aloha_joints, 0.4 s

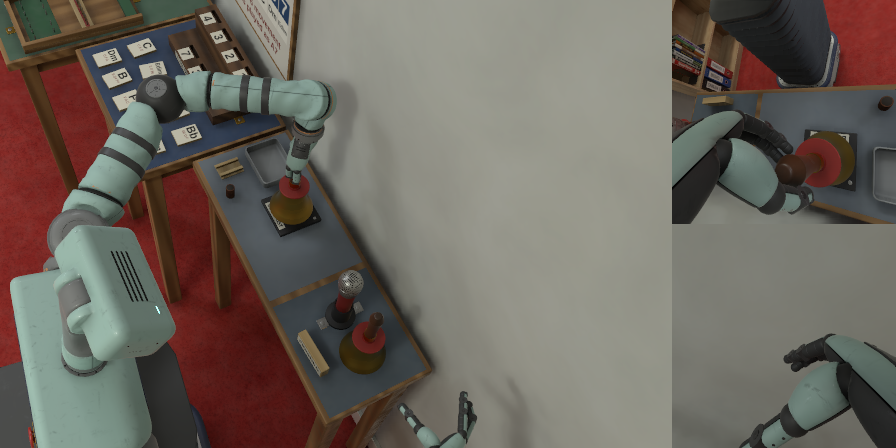R joints 43 87 -9 110 -84 39 -122, 542 -250 372, 20 93 -31, 98 -20 6, 81, tips 13 -10 103, 18 89 104, 3 90 105. L joints 101 74 -81 78 153 -116 -59, 544 354 208, 25 38 -89, 50 74 46, 38, tips 13 -14 105, 18 -64 105, 3 -64 105. Torso joints 204. Base. Camera 167 -432 1416, 28 44 -85, 92 -36 12
[1.763, 1.296, -1.416, 1.354, 2.662, -2.025, -1.034, 0.47, 0.013, -0.014, 0.105, 0.018, -0.064, 0.105, 0.003, -0.064, 0.105, 0.742, 1.520, -0.149, 1.915, -1.460, 0.676, -2.138, 1.00, 0.013, -0.010, 0.103, 0.018, 0.089, 0.104, 0.003, 0.090, 0.105, 0.204, 0.000, 0.000, 0.000]

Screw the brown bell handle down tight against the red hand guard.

[1.845, 1.323, -1.564, 1.347, 2.549, -1.745, -0.303, 0.47, 0.013, -0.014, 0.105, 0.018, -0.064, 0.105, 0.003, -0.064, 0.105, 0.741, 1.519, -0.150, 1.915, -1.460, 0.675, -2.138, 1.00, 0.013, -0.010, 0.103, 0.018, 0.089, 0.104, 0.003, 0.090, 0.105, 0.204, 0.000, 0.000, 0.000]
